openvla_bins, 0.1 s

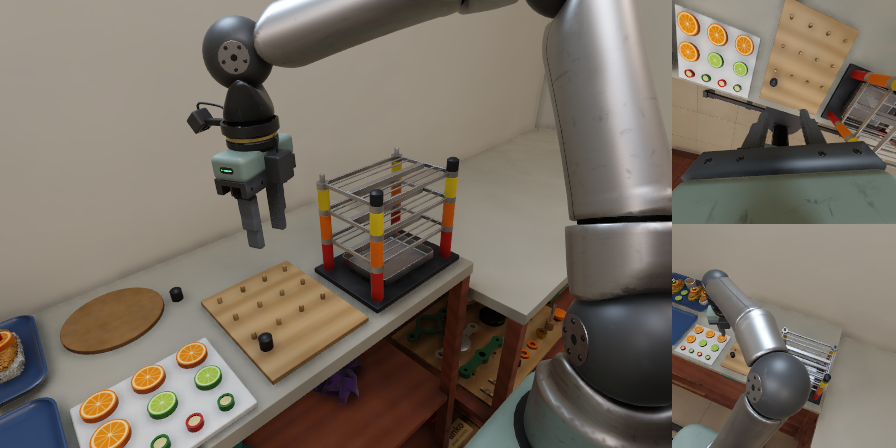R -94 7 546, 6 88 47, 42 -45 78, 44. Base. Camera 471, -5 -88 -47

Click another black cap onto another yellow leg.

122 146 132 127 132 130 103 128 128 128
